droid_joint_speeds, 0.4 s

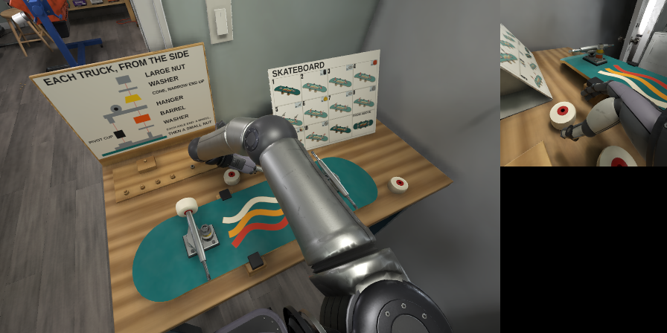R joints 98 7 28 61 -77 -93 -151, 542 -251 55, 35 -62 -71, -87 -50 0, 68, tips 13 -1 104, 20 80 106, 5 79 105, -8 34 56. Torso joints 788. Base. Head -25 52. Camera 120 -33 634, 56 -26 -79, -42 -91 0

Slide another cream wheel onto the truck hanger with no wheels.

[-0.10, 0.00, -0.03, -0.13, -0.02, 0.04, -0.06, 0.15, 0.000, 0.000, 0.000, 0.000, 0.000, 0.000, 0.000, 0.000, 0.000, 0.000, 0.000, 0.000, 0.000, 0.000, 0.000, 0.000, 0.00, 0.00]
